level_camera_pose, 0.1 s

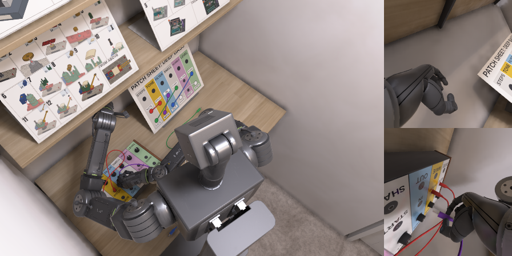R -244 1263 495, -75 35 56, -60 0 -80, 2, tips 15 28 90, 17 47 92, 6 38 52, -9 36 46, -18 36 42. L -289 1080 764, -1 85 53, 34 50 -80, 12, tips 14 -22 90, 14 -57 91, 5 -36 62, -9 -34 55, -18 -32 50. Base. Camera 2187, 5 86 51, 100 -6 0
R439816374425535556440500420002t500500500i500500500m500500500r500500500l500500500 L428770441499585553534550420012t500500500i500500500m500500500r500500500l500500500 B500500500

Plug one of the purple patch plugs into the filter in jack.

R439819374425536556440499420000t501509496i500491495m500500501 Lt501500500
